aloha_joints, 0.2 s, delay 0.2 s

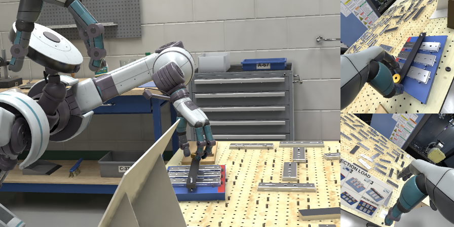R joints 32 116 32 52 112 -92 -22, 561 -809 444, 0 0 -100, 100 0 0, 119, tips 21 -14 152, 30 130 154, 6 130 155. L joints 148 40 -98 126 76 -64 60, 631 -24 72, -1 0 -100, -85 53 1, 36, tips 22 -29 153, 34 -86 154, 9 -86 154. Torso joints 272. Camera 944 -1650 521, -22 96 -19, 97 22 -6
[2.584, 0.697, -1.706, 2.192, 1.324, -1.122, 1.050, 0.31, 0.022, -0.029, 0.153, 0.034, -0.086, 0.154, 0.009, -0.086, 0.154, 0.557, 2.020, 0.564, 0.902, 1.960, -1.614, -0.386, 1.00, 0.021, -0.014, 0.152, 0.030, 0.130, 0.154, 0.006, 0.130, 0.155, 0.272]

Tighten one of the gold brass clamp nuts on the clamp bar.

[2.655, 0.498, -1.751, 2.174, 1.295, -1.570, 1.876, 0.31, 0.022, -0.029, 0.153, 0.034, -0.086, 0.154, 0.009, -0.087, 0.154, 0.556, 2.021, 0.564, 0.902, 1.961, -1.614, -0.386, 1.00, 0.021, -0.014, 0.152, 0.030, 0.130, 0.154, 0.006, 0.130, 0.155, 0.272]
